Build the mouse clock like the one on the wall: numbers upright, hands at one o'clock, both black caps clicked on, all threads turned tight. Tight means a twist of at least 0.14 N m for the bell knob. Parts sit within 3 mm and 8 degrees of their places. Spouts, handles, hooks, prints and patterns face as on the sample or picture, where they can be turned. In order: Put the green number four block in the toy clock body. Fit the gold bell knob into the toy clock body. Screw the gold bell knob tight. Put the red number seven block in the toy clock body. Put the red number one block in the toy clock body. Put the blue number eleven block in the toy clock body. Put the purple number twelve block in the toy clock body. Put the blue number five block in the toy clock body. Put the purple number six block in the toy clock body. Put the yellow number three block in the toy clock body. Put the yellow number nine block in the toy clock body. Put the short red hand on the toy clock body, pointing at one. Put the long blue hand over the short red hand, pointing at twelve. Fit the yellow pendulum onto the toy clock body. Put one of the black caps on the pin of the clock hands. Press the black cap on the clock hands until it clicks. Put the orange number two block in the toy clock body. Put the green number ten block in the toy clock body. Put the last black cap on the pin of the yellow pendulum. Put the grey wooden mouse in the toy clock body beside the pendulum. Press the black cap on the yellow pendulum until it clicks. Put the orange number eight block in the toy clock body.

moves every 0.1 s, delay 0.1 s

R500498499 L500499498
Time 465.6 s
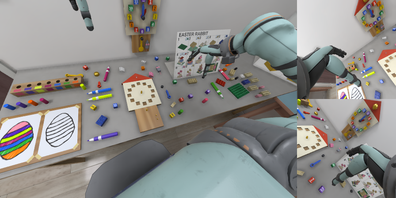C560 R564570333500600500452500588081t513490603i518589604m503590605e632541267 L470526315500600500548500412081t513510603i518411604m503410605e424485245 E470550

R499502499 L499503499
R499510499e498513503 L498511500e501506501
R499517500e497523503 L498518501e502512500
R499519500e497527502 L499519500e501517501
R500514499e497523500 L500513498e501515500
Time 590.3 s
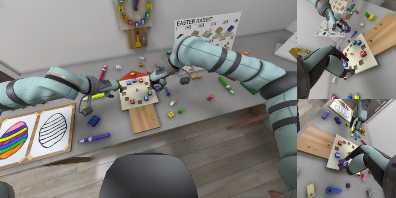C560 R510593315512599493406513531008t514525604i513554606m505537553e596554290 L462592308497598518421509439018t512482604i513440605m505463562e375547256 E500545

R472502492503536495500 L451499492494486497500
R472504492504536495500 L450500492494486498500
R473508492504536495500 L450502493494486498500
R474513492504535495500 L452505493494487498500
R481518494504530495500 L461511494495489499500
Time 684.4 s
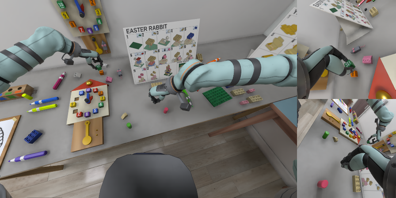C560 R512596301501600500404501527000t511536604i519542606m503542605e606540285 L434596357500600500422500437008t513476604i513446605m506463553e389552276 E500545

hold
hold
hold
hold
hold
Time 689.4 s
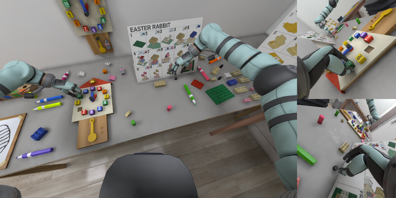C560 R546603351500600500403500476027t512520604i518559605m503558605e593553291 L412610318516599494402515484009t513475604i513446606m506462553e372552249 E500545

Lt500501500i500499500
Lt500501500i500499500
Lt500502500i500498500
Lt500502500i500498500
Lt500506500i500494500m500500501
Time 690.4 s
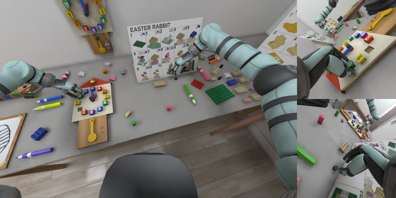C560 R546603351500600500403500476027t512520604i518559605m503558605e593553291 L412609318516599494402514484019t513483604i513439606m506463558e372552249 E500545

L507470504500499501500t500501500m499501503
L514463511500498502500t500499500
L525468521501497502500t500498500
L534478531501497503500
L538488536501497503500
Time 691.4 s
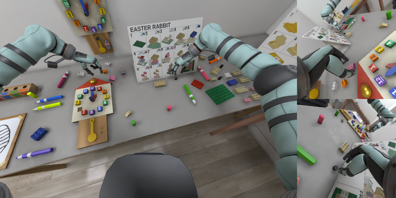C560 R546603351500600500403500476027t512520604i518559605m503558605e594553291 L441593345506600497403505475020t513484604i512438606m505464562e390553277 E500545

L539502536502496504500
L538506534502496503500
L531512528502497502500
L523517520502498502500
L513518511502498502500
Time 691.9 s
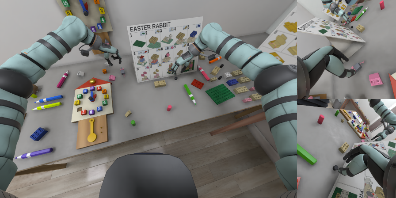C560 R546602351500600500403500476027t512520604i518559605m503558605e593553291 L460596363501600499405501469020t513484604i512438606m505464562e411555291 E500545

L504515503
L500509499
hold
hold
hold
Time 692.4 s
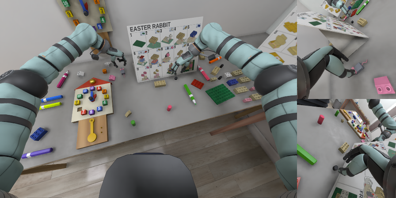C560 R546602351500600500403500476027t512520604i518559605m503558605e594553291 L462602365500600500405500468020t513484604i512438606m505464562e413557292 E500545

hold
R500506499
R499515499
R499519499
R500519499
R500516499
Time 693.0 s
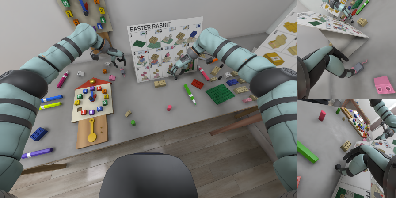C560 R546609351500600500403500476027t512520604i518559605m503558605e592557291 L462602365500600500405500468020t513484604i512438606m505464562e413557292 E500545

R500512498t500502500i500498500m500498500 L500498498
R500507498t500504500i500496500m500496500
R500502498i500496500m500496500
R500500498t500504500i500496500m500496500
R500499499t500503500i500495500m500496500
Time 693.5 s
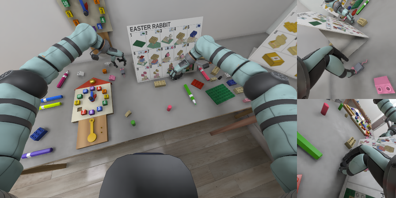C560 R546615351500600500403500476020t512523604i518555605m503555605e591560291 L462602365500600500405500468020t513484604i512438606m505464562e412557292 E500545

Rt500503500m500496500
Rt500503500i500495500m500496500
Rt500504500i500495500m500495500
Rt500499500i500494500m501500500
Rt500503499i500498499m500500499
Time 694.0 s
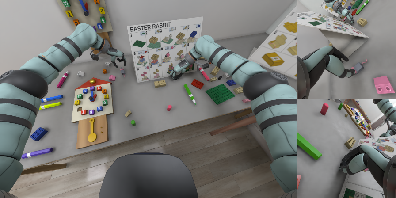C560 R545615351500600500403500476012t512525605i518551606m503550606e590560291 L462602365500600500405500468020t513484604i512438606m505464562e413557292 E500545

R501500499501500500500t501508498i499496498m500499499
Rt501511497i499496498m500497499
Ri499495498
Ri500494498m500496499
hold
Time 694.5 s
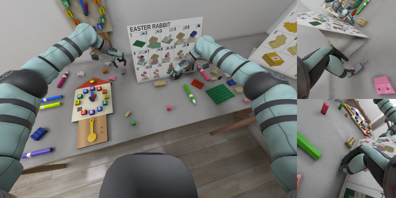C560 R546615351500600501403500476011t513527604i518550605m503551605e591560291 L462602365500600500405500468020t513484604i512438606m505464562e413557292 E500545

hold
R500492498
R500483498 L501498498500500499500
R500473499t500505499i499497499m501497499
R500468498e500482503
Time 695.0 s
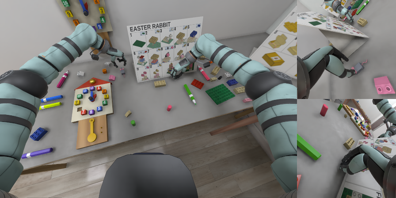C560 R545610351500600501403500476010t513527604i518549605m503550605e592557291 L462602365500600500405500468020t513484604i512438606m505464562e412557292 E500545

R500469498e499483503
R500474498499500500500e497491503
R500481499e496497503 L500499499
R500487499e496500502
hold
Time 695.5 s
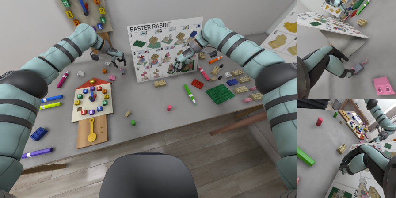C560 R546597351500600500403500476011t513526604i518549605m504550605e593551291 L462602365500600500405500468020t513484604i512438606m505464562e412557292 E500545

R500497498
hold
hold
L500506499
L500514499500499501500
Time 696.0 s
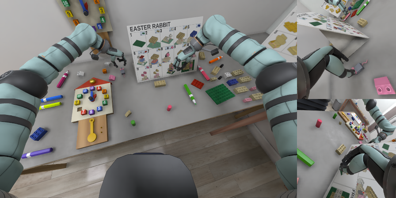C560 R546596351500600500403500476011t513526604i518549605m504550605e593551291 L462602365501600500405500468020t513484604i512438606m505464562e413558292 E500545

L500518498
L500519498
L500516498
L500511498t500497500i500505499
L500506498t500495500i500507499
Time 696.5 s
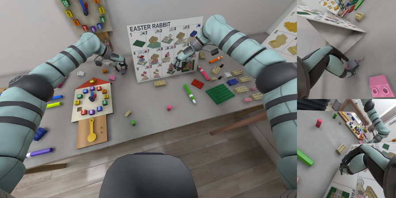C560 R546596351500600500403500476011t513526604i518549605m504550605e593551291 L462612365500600500406500467020t513484604i512438606m505464562e414563291 E500545

L500502498i500507500
Lt500496500
Lt500496500i500505500
Lt500496500i501506500
Lt500498500i501504499
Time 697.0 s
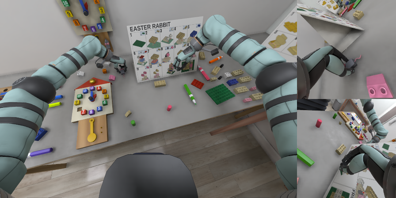C560 R546596351500600500403500476011t513526604i518549605m504550605e593551291 L462614365500600500406500467011t513478605i513445606m505464562e414563291 E500545

L500499499t500494498i501508497m500500499
Lt501489497i502511496m501500497
Li501510497
R499497497 L500496498t501488497i501510497m500500497
R494493493 L500487498m500500497
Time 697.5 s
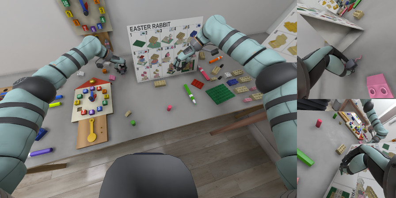C560 R545596351500600500403500476011t513526604i518549605m504550605e593551291 L462614365500600500406500467010t513478604i513447605m506464559e414563291 E500545

R488489486 L500477498e499487503
R479489476 L501464495m500500497
R470492468t501507498m500497498 L503456490
R466496464t501508498m500496498 L509461476
R465500463500500500500t501509497i500496499 L514470462m500500498
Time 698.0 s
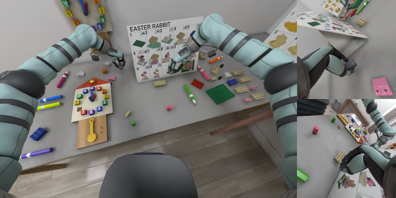C560 R534592340500600500403500476011t513526604i518549605m504550605e599550289 L463598362499600500406500467010t513478604i513447605m506464555e407554290 E500545

R468502468t501510497 L518483453
R475504474 L521493451
R484507482t500507498 L528498456499500499500m500499499
R492507490 L535500466
R497504496 L535502487
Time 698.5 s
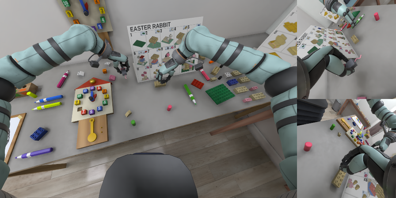C560 R521595327501600500403501476010t513527604i518550605m503550605e599553289 L475592339500600501406500466010t513478604i513447605m506463553e399551285 E500545

L531504505e524503516
R500499499 L521507509500500500500
L510508505
L503504501
hold
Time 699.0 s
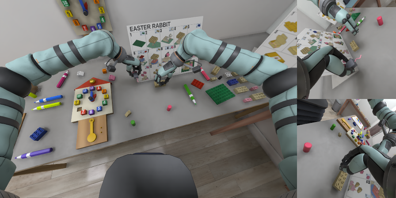C560 R520596326500600500403500476010t513527604i518550605m503550605e599553288 L487596340499600500406499467010t513478604i513447605m506463553e406552289 E500545

hold
hold
L500499499
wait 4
B499501504
B497505514
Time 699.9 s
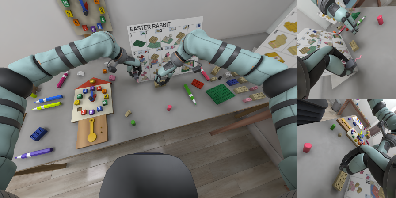C560 R520596326500600500403500476010t513527604i518550605m503550605e598553289 L487596340500600500406500467010t513478604i513447605m506463553e406552289 E500545

B493511527
B489516541
L495498497 B485520553
B483524562
B482526568
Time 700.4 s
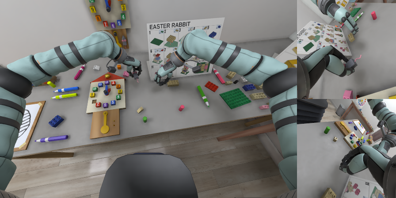C560 R520596326500600500403500476010t513527604i518550605m503550605e594553289 L486596340500600500406500466010t513478604i513447605m506463553e402552285 E500545

B481527572
B480527572
B481525568
B483523562
B486520552
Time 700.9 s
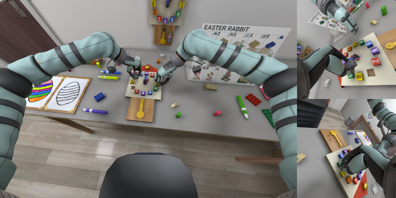C560 R521596326501600500403501476010t513527604i518550605m503550605e596553290 L487596340500600500406500467010t513478604i513447605m506463553e404552286 E500545

B490515540
B493510527
B497505513
hold
hold
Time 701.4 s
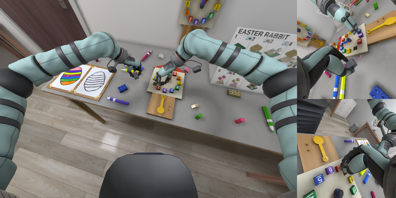C560 R521596326501600500403501476010t513527604i518550605m503550605e600553289 L487596340500600500406500467010t513478604i513447605m506463553e407553290 E500545

Rt499507498
hold
hold
hold
hold
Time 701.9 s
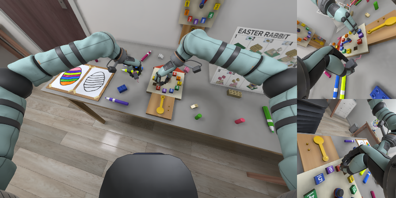C560 R520596326500600500403500476010t512527604i518550605m503550605e599553288 L487596340500600500406500467010t513478604i513447605m506463553e406553290 E500545

R501499495500503500500
R501499490500507500500
R501498485501511500500
R501498483501514501500t500508498
R502501483500516501500
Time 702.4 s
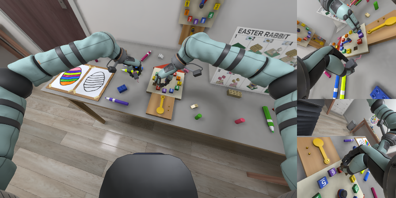C560 R521596322501600501401501489010t512527604i518549605m503550605e605552285 L487596340500600500406500467010t513478604i513447605m506463553e406553289 E500545

R502504484500517500500
R502507487500516500500
R501510490500515500500
R500512493500513501500
R500512496500511501500
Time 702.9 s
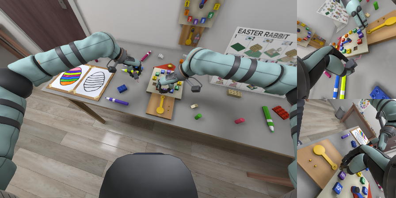C560 R521600315500600501402500519010t512527604i518549605m503550605e610552280 L487596340500600500406500467010t513478604i513447605m506463553e406553290 E500545

R500510497500507500500
R500508498
R500505499
hold
hold
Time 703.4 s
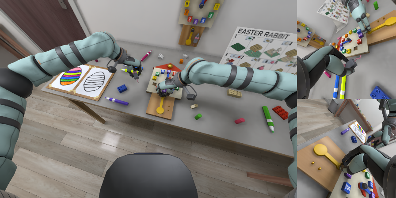C560 R522605314500600501404500527010t512527604i518549605m503550605e611554280 L487596340500600500406500467010t513478604i513447605m506463553e406553290 E500545

hold
R500499498501500501500
R500499498501501504500
R500500498501501505500
R500501498
R500502499
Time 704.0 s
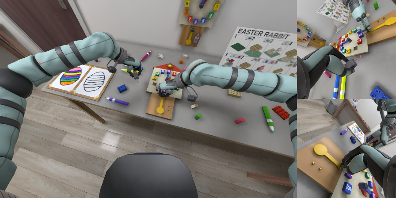C560 R521606314495600502404495528010t512527604i518549605m503550605e612556278 L487596340500600500406500467010t513478604i513447605m506463553e406553290 E500545

R500502499
R499502499
R499503499
R500502499
hold
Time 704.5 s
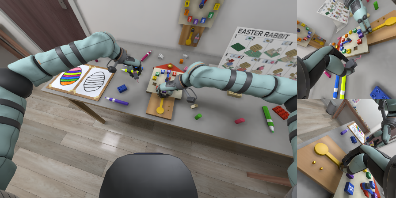C560 R521608314495600502404495528010t512527604i518549605m503550605e612557278 L487596340500600500406500467010t513478604i513447605m506463553e406553290 E500545

hold
Rt500504499i500498499m500498499
Rt500499500i500500501m500499500
Ri500501500m500501500
Rt500498500i500502500m500502500
Rt500498500m500503500
Rt500497500i500503500m500503500
Rt500495500i500507500m500506500
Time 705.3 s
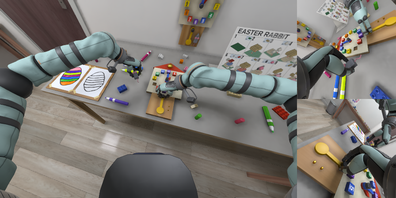C560 R521608314495600502404495528017t512524604i518552606m503553605e612557278 L487596340500600500406500467010t513478604i513447605m506463553e406553290 E500545

Rt500497500
Rt501498500m500504500
hold
R499498499500500499500
R499495499499500497500
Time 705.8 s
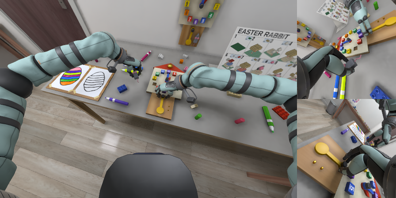C560 R521608314495600502404495528025t513520604i518558606m503558605e612557278 L487596340500600500406500467010t513478604i513447605m506463553e406553290 E500545

R499493499498500495500
R499492499
R499493499
R500493499
R500495499
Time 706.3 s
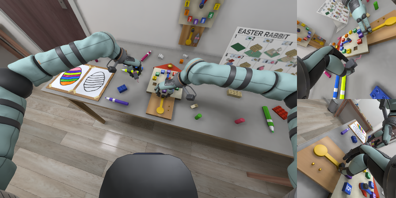C560 R521605314500600500404500528026t513520604i518558606m503559605e611554280 L487596340500600500406500467010t513478604i513447605m506463553e406553290 E500545

hold
hold
Rt500505500i499494500m500495500
hold
Ri500494500m500495500
Rt500504500i500493500m500495500
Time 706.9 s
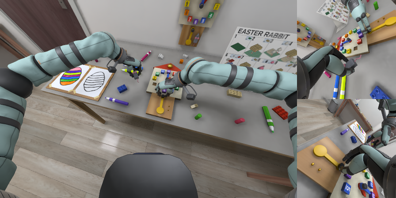C560 R521605314500600500404500528016t513525604i518553606m503554605e610554280 L487596340500600500406500467010t513478604i513447605m506463553e406553290 E500545

Ri500494500m500495500
Rt500504500i500493499m500495500
Rt500504500i500493499m500495500
Rt500504500m500495500
Rt500504500i500497500m500494500
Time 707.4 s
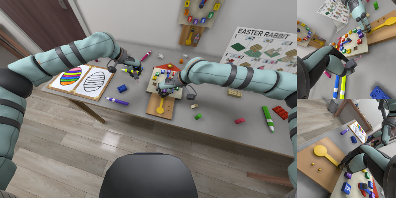C560 R521605314500600500404500528002t513530604i518543605m503546606e610554280 L487596340500600500406500467010t513478604i513447605m506463553e406553290 E500545

Rt500504500
R500500499t499504500m500500499
R500502498t499505500
R501504498t500503499i500497499m501497499
R501506499t501506497i499495498m501495499
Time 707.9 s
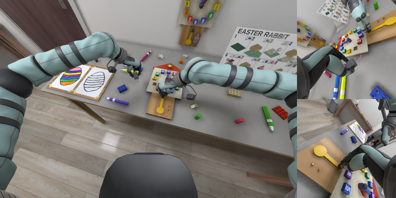C560 R521605314500600500404500528000t512534605i518543606m503546605e610554280 L487596340500600500406500467010t513478604i513447605m506463553e406553290 E500545

R500509499
R501510499
R501512498t501507498
R501513498
R501499500
